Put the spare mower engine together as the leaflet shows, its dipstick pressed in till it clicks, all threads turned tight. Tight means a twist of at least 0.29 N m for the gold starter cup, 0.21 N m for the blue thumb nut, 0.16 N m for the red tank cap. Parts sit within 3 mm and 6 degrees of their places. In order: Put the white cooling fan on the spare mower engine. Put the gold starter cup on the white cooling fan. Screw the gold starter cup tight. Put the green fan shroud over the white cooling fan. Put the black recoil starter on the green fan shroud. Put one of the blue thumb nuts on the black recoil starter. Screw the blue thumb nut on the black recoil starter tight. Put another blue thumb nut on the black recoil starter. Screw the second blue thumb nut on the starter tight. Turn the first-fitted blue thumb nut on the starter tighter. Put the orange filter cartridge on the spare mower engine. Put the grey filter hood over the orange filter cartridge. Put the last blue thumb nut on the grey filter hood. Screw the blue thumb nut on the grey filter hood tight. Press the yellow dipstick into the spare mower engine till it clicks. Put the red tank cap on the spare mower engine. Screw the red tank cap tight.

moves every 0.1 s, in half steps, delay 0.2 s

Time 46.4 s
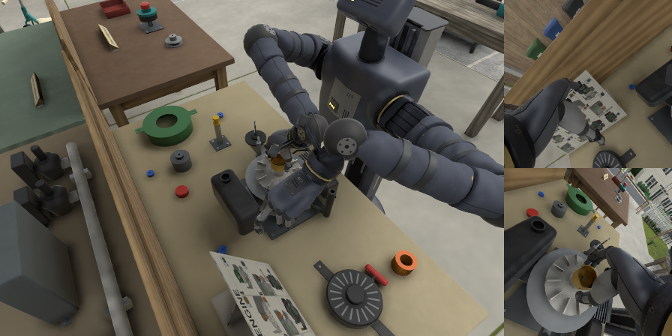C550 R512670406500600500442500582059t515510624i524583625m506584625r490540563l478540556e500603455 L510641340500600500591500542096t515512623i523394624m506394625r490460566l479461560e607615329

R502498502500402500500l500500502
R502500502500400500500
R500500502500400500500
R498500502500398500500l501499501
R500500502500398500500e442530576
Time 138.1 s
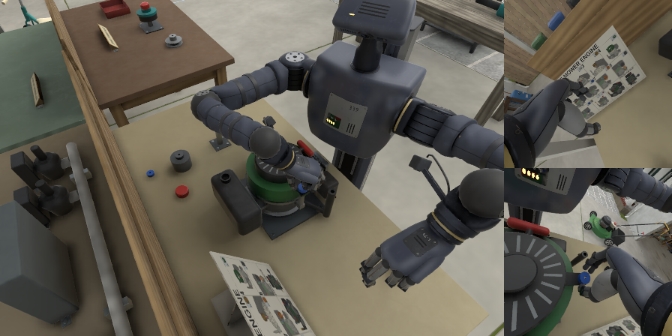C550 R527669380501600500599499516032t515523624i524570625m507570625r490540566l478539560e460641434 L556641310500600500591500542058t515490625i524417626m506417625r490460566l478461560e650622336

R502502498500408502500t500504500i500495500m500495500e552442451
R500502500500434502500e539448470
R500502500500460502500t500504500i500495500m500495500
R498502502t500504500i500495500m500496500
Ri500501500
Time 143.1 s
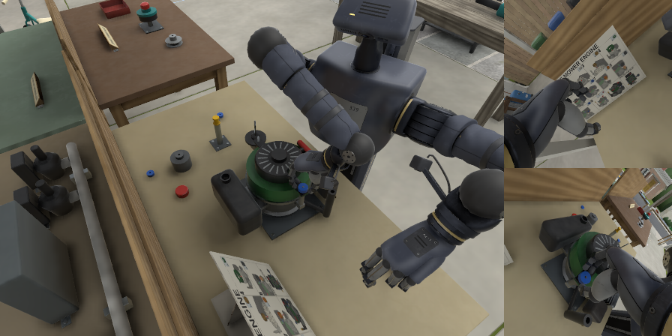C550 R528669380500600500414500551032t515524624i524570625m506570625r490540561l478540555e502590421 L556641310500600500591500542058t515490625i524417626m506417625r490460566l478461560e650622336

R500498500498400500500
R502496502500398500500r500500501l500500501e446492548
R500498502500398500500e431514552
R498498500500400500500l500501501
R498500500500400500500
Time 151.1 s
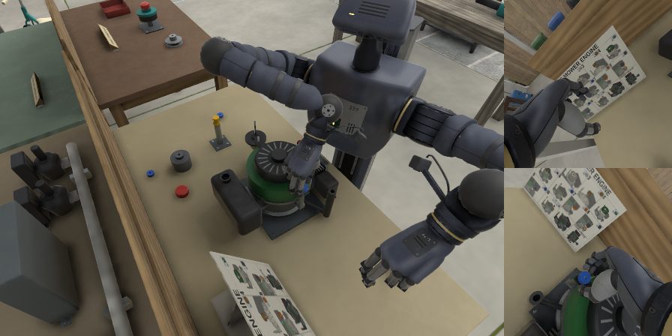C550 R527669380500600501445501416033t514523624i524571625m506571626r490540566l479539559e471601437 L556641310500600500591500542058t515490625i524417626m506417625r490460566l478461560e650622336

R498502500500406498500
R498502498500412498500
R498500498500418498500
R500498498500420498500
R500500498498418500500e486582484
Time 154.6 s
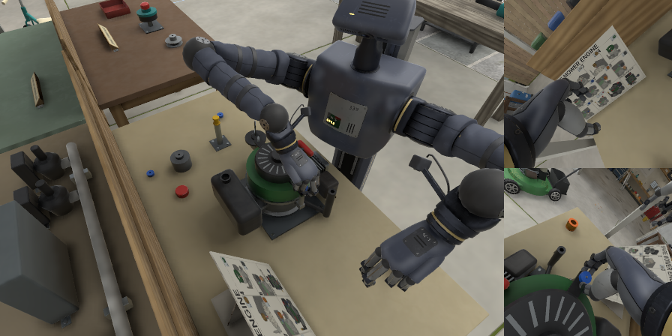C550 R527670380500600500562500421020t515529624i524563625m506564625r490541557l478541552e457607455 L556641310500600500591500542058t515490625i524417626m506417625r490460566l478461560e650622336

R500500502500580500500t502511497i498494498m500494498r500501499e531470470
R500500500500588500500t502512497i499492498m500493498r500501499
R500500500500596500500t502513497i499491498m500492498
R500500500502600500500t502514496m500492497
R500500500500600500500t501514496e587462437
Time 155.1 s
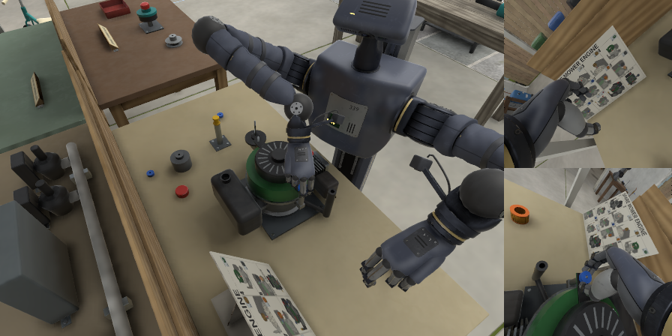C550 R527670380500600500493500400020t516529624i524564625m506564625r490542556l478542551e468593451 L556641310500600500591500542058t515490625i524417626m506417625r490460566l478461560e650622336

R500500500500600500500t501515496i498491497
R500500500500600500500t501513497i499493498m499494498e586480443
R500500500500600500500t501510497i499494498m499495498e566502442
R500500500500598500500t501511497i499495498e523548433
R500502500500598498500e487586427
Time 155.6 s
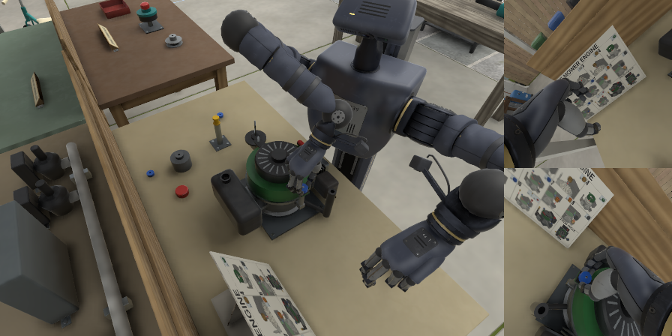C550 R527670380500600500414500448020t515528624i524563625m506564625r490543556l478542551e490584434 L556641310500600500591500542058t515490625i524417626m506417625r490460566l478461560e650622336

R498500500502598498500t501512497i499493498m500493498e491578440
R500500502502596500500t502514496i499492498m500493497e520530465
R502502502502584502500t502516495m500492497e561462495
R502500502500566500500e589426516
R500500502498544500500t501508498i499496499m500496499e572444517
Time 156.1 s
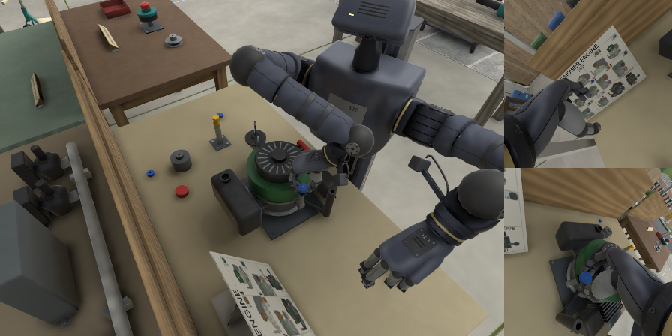C550 R527670380500600500408500539020t515528624i524563625m506564625r490543556l478542551e494598419 L555641309500600500591500542058t515490625i524417626m506417625r490460566l478461560e650622336

R500500502498520500500t500499500i500499500m500500501
R500500500500506498500t500498500i500501500m500502500
R500500500t500497500i500503500m500503500
Rt500497500i500504499m500504499
Rt500496500i500504500m500504500
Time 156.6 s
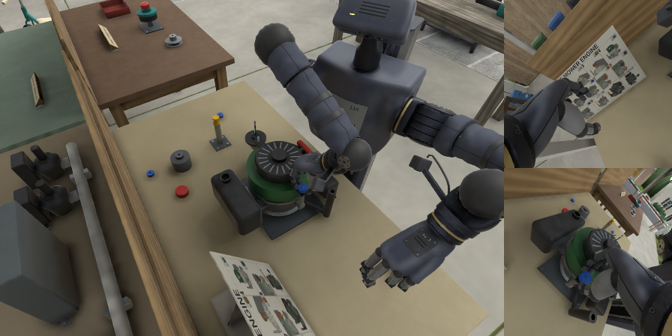C550 R527670380500600500428500569022t515527624i525564625m506565626r490543556l478542551e508587421 L556641310500600500591500542058t515490625i524417626m506417625r490460566l478461560e650622336

Rt500498500i500504500m500504500r500498502l500499501
R498500500500490500500i499503500r500498506l501498505
R500498500500476502500r500499505l500498504e480508499
R502496502500452502500i499502500r500499503l501498506e450526496
R500498502500422500500r500500505e424548496
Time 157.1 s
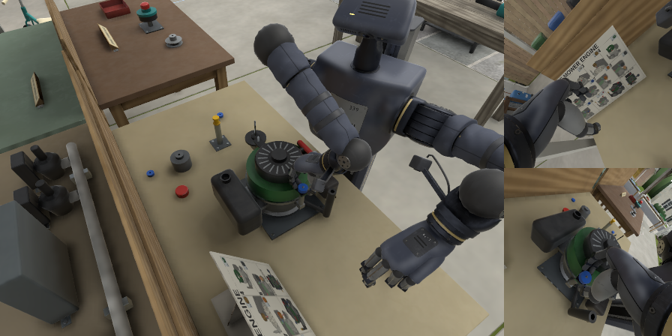C550 R527670380500600500426500567032t515523624i524569625m506570625r490541558l478541552e508587422 L556641310500600500591500542058t515490625i524417626m506417625r490460566l478461560e650622336

R498498502500404500500l501499504e411564498
R498498500500400500500
R500498500498400500500r500500502e456488538
R502500502498400500500
R500500502500416500500t500504500i500496500m500495500
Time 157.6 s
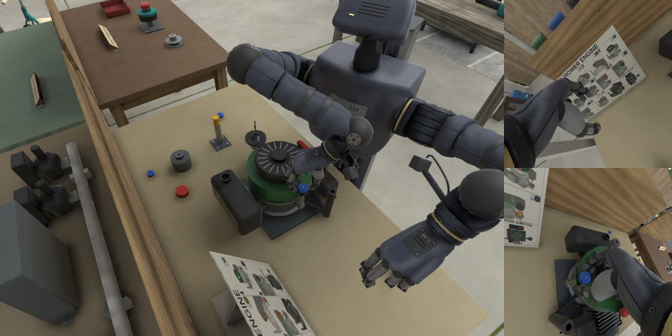C550 R527670380500600500400500499033t515523624i523571625m506571625r490541565l479539559e490598422 L556641310500600500591500542058t515490625i524417626m506417625r490460566l478461560e650622336

R498504502500440500500e462504533
R498504500500466500500m500495500
Rt500503501i500496501m500495500
Ri500496500
Rt500504500i500496500m500499500
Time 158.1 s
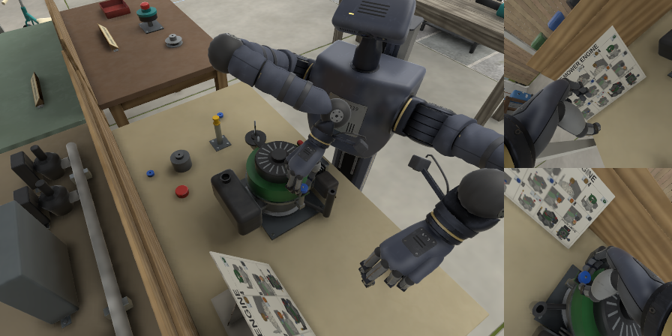C550 R527670380500600500423500437025t515526624i523567625m506566625r490540566l479539559e479597432 L555641310500600500591500542058t515490625i524417626m506417625r490460566l478461560e650622336

R500500500500514500500t500503499i500498499m500497499
R500500500500534500500t501510497i500495498m500494497r500500498l500501499
R502500500500556500500t501512496i499495498m500493497r500500497l501500497
R502500500500576500500
R500500498500586500500i499495499m500493498r500500497l501500497e541518456
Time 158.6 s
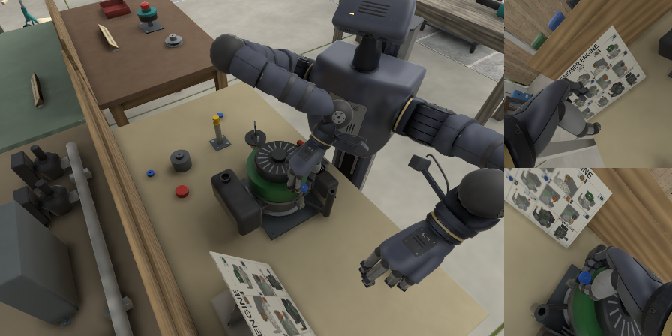C550 R527670380500600500416500446021t515528624i524564625m506565626r490540566l479539559e481596430 L556641310500600500591500542058t515490625i524417626m506417625r490460566l478461560e650622336

R500500498500590500500t502513497i499494499m499492497r500500497e531530456
R500498500500584500500t502515496i499493498m499491497l500500498
R500500500500574500500t503516496i499492498m499490496r500500497l500500498
R500500500502568500500l500500498e543472495
R500500500502560500500t503516495r500501497l500501498e579424514
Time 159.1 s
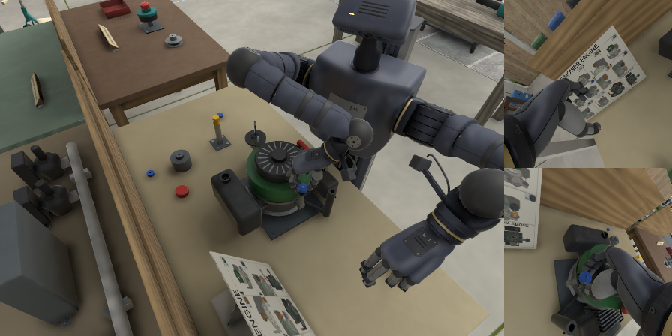C550 R527670380500600500402500522020t514529624i524564625m506564625r490540561l479539555e491600419 L556641310500600500591500542058t515490625i524417626m506417625r490460566l478461560e650622336

R500500500500554500500t503514496i499494498m500492497r500500498e592422520
R500498500498536500500t501506499i499498499m500497499r499500500e562454516
R500498500498514500500t500499500i500501500m500501500r500499502l500499501
Rt500498500i500501500m500502500
Rt500497500i500503500m500503500
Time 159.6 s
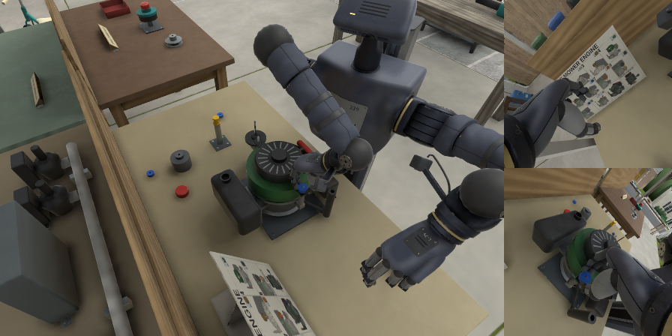C550 R528670380499600500427500568020t515529624i524564625m506564625r490540558l479540553e508587421 L556641310500600500591500542058t515490625i524417626m506417625r490460566l478461560e650622336

Rt500496500i500504500m500504500
Rt500496500i500505500m500505500r500500502l501500502
Rt501497500r500501504l500500503
Rl500500503
R500484500m501501500r499501503
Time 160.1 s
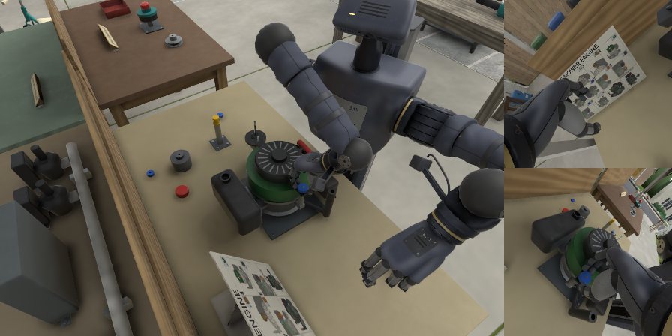C550 R528670380499600500427500569030t514524624i524568625m506569626r491540560l479539554e509587422 L556641310500600500591500542058t515490625i524417626m506417625r490460566l478461560e650622336

R500466500l500500502
R500456502r500500502e486494510
R500456502l501500502e480498509
R498472500500488500500e477506504
R500490500502470500500r500500501e466520497
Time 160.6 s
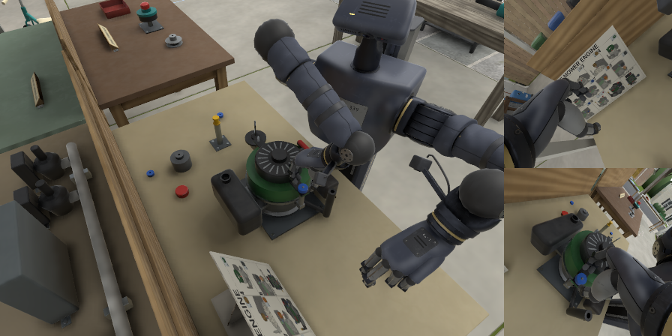C550 R528664380500600500427500569033t515523624i524570625m507571625r490541565l478539558e507586423 L556641310500600500591500542058t515490625i524417626m506417625r490460566l478461560e650622336

R500500500502444500500l500500501e445538491
R500500500500422500500e443532501
R498500502498412500500
R500500502498410500500e472478536
R502498500500428500500e491460543
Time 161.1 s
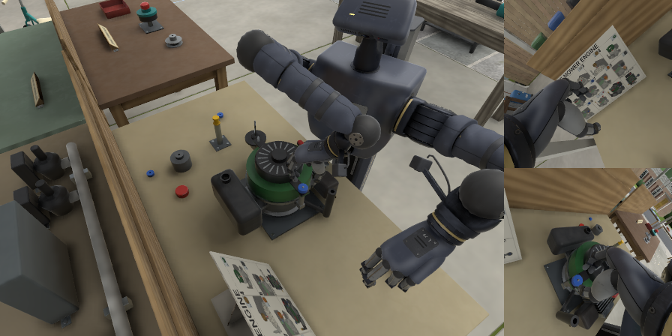C550 R528660380500600500406500534033t515523624i524570625m507571625r490540566l479539560e496592423 L556641310500600500591500542058t515490625i524417626m506417625r490460566l478461560e650622336

R502498500500450500500
R500500500500474500500
R498502500500492500500
hold
hold
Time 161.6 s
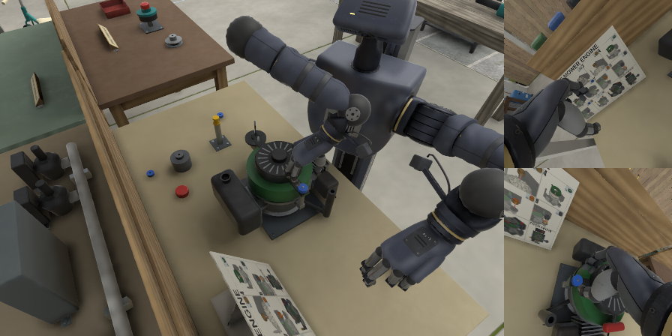C550 R528660380500600500403500476033t515523624i524570625m507571625r490540566l479539560e491587431 L556641310500600500591500542058t515490625i524417626m506417625r490460566l478461560e650622336

hold
hold
R476498510500496500500t500495500i499505500m500505500
R448494522500492500500
R424492533500488500500t500496500e437498565
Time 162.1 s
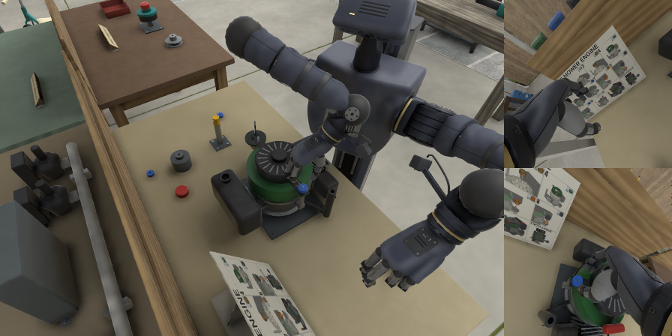C550 R527660380500600499403500476033t515523624i524570625m507571625r490540566l479539560e491587431 L556641310500600500591500542058t515490625i524417626m506417625r490460566l478461560e650622336

R411492539500486500500e428504582
R406490542500484500500e425514591
R407490540500484500500e428522598
R405492540500486500500e436528601
R407492540502486500500
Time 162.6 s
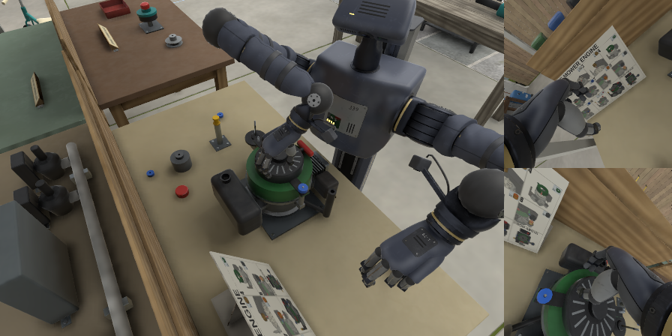C550 R507658388500600500406500465042t515518624i523575625m507576625r490540566l479539560e473588450 L556641310500600500591500542058t515490625i524417626m506417625r490460566l478461560e650622336

R406490542502484502500
R407492540500484502500
R407494540500486500500
R407496540500486500500e481554598
R409504538500484502500e488554591
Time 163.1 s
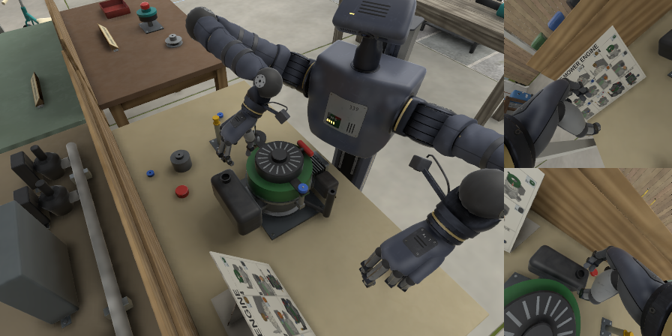C550 R480656399500600500413500451042t515518624i523575625m507576625r490540566l479539560e457599479 L556641310500600500591500542058t515490625i524417626m506417625r490460566l478461560e650622336

R411514537500484502500e491558582
R413526537500484500500
R415534537500484500500
R417540536500486502500
R418546534500486502500
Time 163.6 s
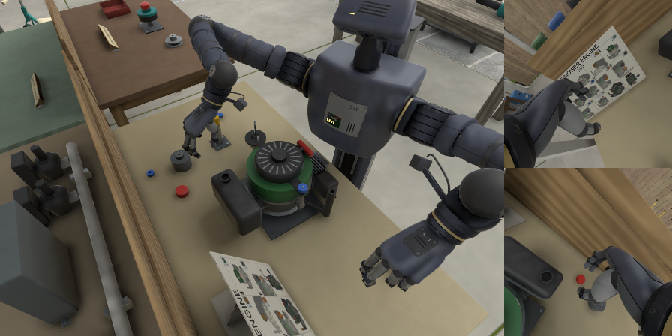C550 R455659409501600500421500439042t515518624i523575625m507576625r490540566l479539560e453616503 L556641310500600500591500542058t515490625i524417626m506417625r490460566l478461560e650622336

R418550534500484502500
R419552536500484500500
R419550536500484500500
R418550534500484502500
R418550534500486502500
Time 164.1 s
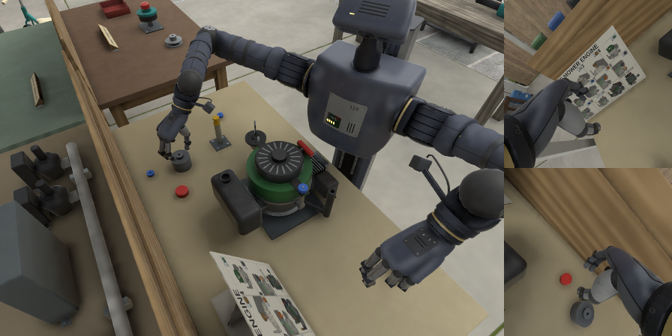C550 R432672419500600500431500428042t515518624i523575625m507576625r490540566l479539560e455631517 L556641310500600500591500542058t515490625i524417626m506417625r490460566l478461560e650622336

R420550534500486502500
R420550534500484502500
R419550536500484500500e496498489
R422550534500486500500
R431546528500486502500
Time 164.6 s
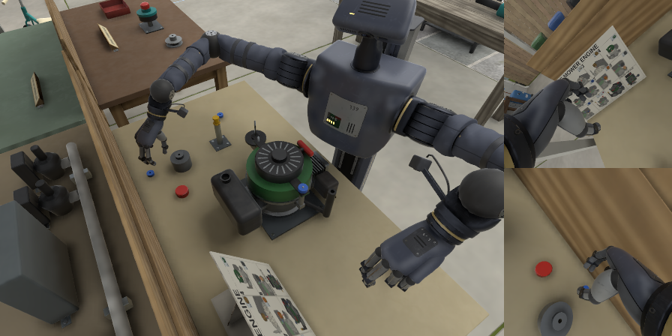C550 R409686428500600500443500418042t515518624i523575625m507576625r490540566l479539560e456636521 L556641310500600500591500542058t515490625i524417626m506417625r490460566l478461560e650622336

R454550519
R476546510500496502500
R491532505
R500516502
hold
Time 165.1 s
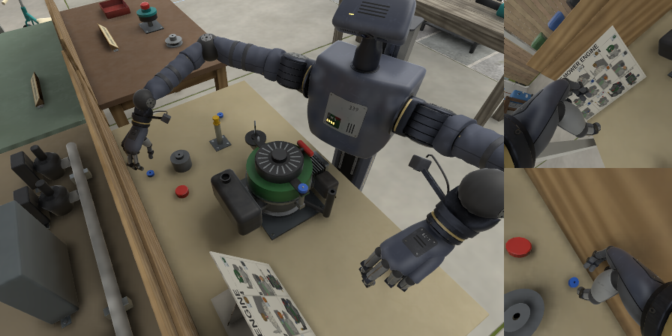C550 R393700434500600500451500413042t515518624i523575625m507576625r490540566l479539560e454636516 L556641310500600500591500542058t515490625i524417626m506417625r490460566l478461560e650622336

hold
hold
R502520498
R504540499
R504542501
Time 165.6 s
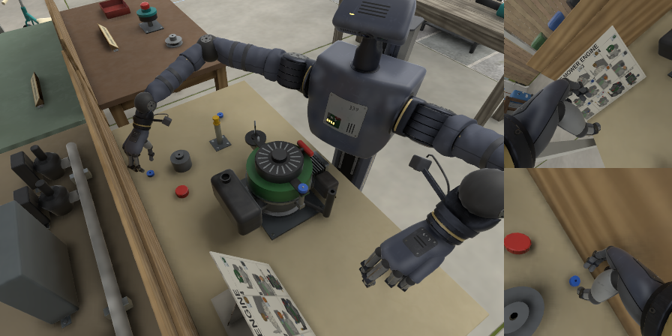C550 R393702435500600500451500413042t515518624i523575625m507576625r490540566l479539560e453637516 L556641310500600500591500542058t515490625i524417626m506417625r490460566l478461560e650622336

R502534500500498500500
R502530500
R500526500
R500518500
R500508500
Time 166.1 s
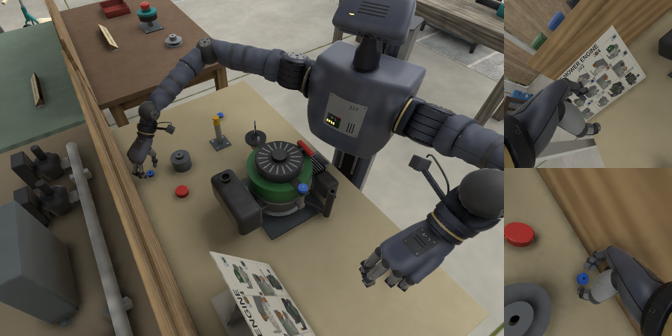C550 R394712434500600500452500412042t515518624i523575625m507576625r490540566l479539560e452639514 L556641310500600500591500542058t515490625i524417626m506417625r490460566l478461560e650622336

R500502500
hold
Rt500509500i500492500m500491500
Rt500513500i500489500m500488500
Rt500512500i500488500m500487500
Rt500502500i500499500m500499500
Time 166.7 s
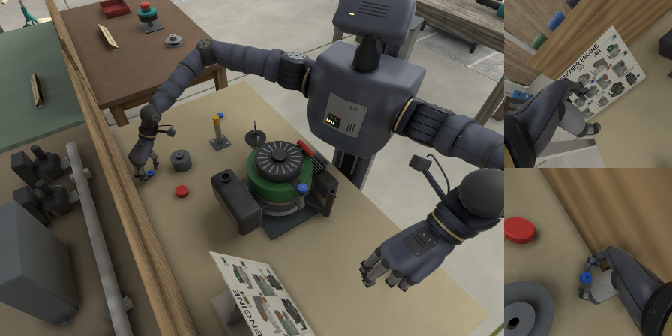C550 R394714434500600500452500412039t515520624i523574625m507574626r490540566l479539560e452639513 L556641310500600500591500542058t515490625i524417626m506417625r490460566l478461560e650622336

Rt501506498i500499499m499497498r500500498l500501498
Rt501513496i499497498m499495497r500500497l501500497
Rt501515495i499493498m499492496l501500497
Rt500511497i499495499m500494498r500500497l501500497
R500488500t500508498i500495499r500500497
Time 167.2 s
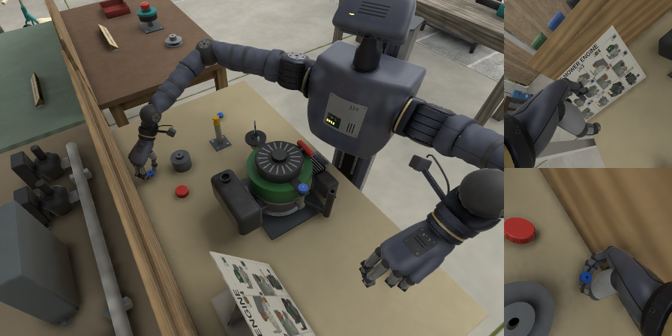C550 R394714434500600500452500412021t516529624i523565625m506566625r490540565l479539558e452639513 L556641310500600500591500542058t515490625i524417626m506417625r490460566l478461560e650622336

R500470500l500500498
R500454500r500500497l500500498
R500446502l500500498
R502438500
R504432501t499509498i499496499r500501497l500501498
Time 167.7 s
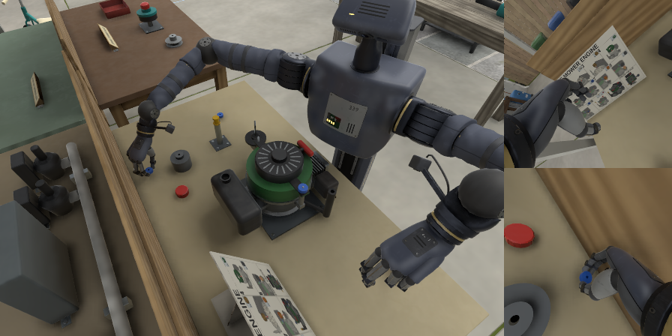C550 R393709434500600500452500412020t516530624i524565625m506566625r490540561l479539555e453639515 L556641310500600500591500542058t515490625i524417626m506417625r490460566l478461560e650622336

R514440504
R535458512
R548476516
R546490515t501510497m500494498r499501499l500501499
R535500512t501512497i499495499m500493498
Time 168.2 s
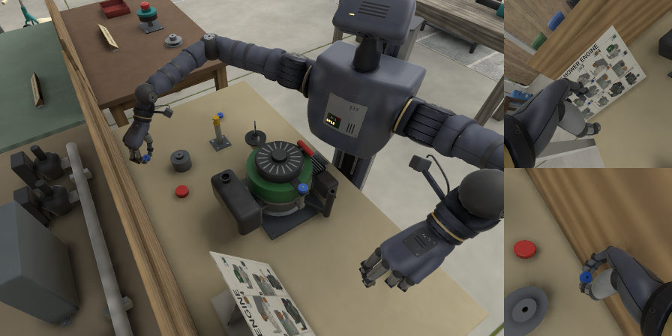C550 R397693436500600500452500412021t515530624i524564625m506566625r491541557l479540552e456638520 L556641310500600500591500542058t515490625i524417626m506417625r490460566l478461560e650622336

R519502505t501510497i499496499m500494498r499501499
R508500501t500509498r500502499l500501500
hold
R502500500
hold
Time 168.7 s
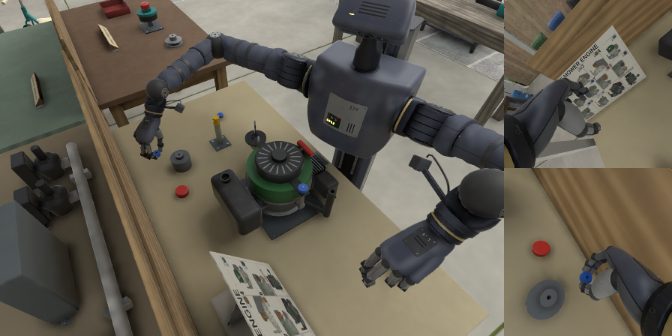C550 R405692438500600500452500412020t515530624i523564625m506566625r490542556l478541551e459640527 L556641310500600500591500542058t515490625i524417626m506417625r490460566l478461560e650622336

R500500500
B496500497
B485500490
B471501479
R505496509 L505494509 B458501470
